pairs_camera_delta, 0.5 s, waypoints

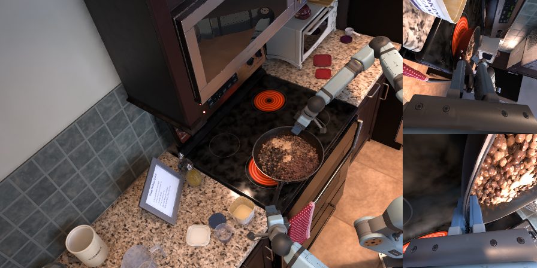R 462 -17 1783, -37 69 63, -48 44 -76, 5. L 274 306 1443, -7 -50 86, -16 -85 -50, 19. Camera 1450, -18 -64 -74

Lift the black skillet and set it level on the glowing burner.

R: position x=-15 y=-73 z=-1 rotation rx=+0.4 ry=-0.4 rz=+0.3 grip=-5 | L: position x=+2 y=-67 z=-4 rotation rx=+0.0 ry=-0.2 rz=+0.3 grip=-19
